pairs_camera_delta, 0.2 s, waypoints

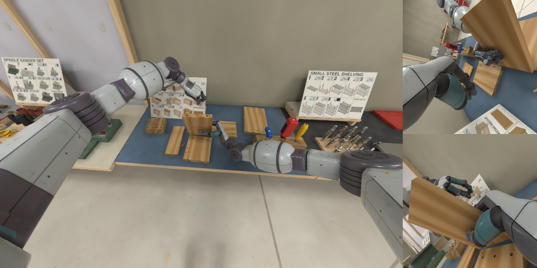R 0 -37 798, -98 -9 16, 16 -88 46, 11, tips 15 40 152, 29 70 153, 4 73 154. L -17 -205 842, 27 30 92, -84 -40 38, 0, tips 19 -61 145, 33 -58 153, 4 -64 154. Base. Head 5 46. Camera 1435, 0 -70 -72

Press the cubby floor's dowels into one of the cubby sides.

R: position x=+1 y=-5 z=-5 rotation rx=+0.3 ry=-0.6 rz=+0.5 grip=-11 thumb thumb_x=+15 thumb_y=+38 thumb_z=-16 index index_x=+0 index_y=-20 index_z=-9 middle middle_x=+3 middle_y=-17 middle_z=-9 | L: position x=+0 y=-1 z=-1 thumb thumb_x=-3 thumb_y=+13 thumb_z=+4 index index_x=+2 index_y=-8 index_z=+3 middle middle_x=+0 middle_y=-1 middle_z=+1 | base forward=+1 left=+0 turn_left=+0.0
